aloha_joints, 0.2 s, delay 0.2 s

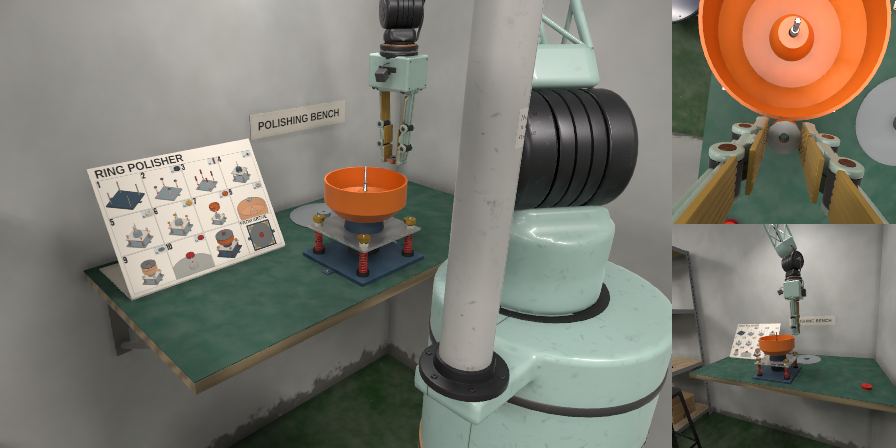R joints 33 35 112 -1 32 -126, 621 -391 253, 1 -1 -100, 100 7 1, 34. Torso joints 227. Base. Camera -265 608 625, 68 -62 -39, -67 -74 1
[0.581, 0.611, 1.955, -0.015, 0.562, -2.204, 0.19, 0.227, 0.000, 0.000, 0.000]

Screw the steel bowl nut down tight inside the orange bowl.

[0.492, 0.535, 2.034, 0.005, 0.574, -2.410, 0.13, 0.227, 0.000, 0.000, 0.000]
